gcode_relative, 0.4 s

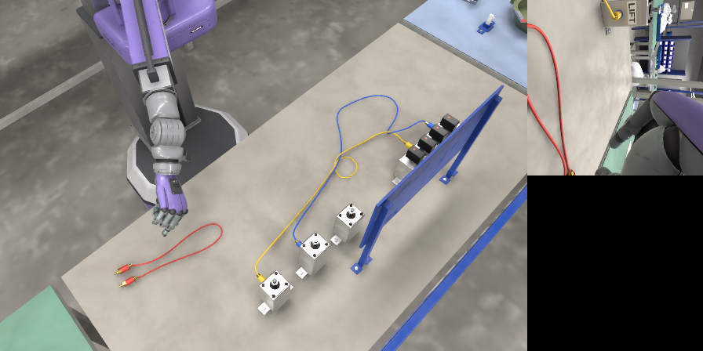R 647 -340 112, 2 -73 -68, 100 4 -1, 9, tips 15 27 122, 15 67 123, 6 36 87, -9 32 78, -18 32 70. Base. Camera 1171 -386 1053, -43 30 -85, 63 78 -4

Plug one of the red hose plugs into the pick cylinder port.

G91 G1 X-10.4 Y-66.1 Z-41.1 A0.0 B0.1 C-8.6 S9.6
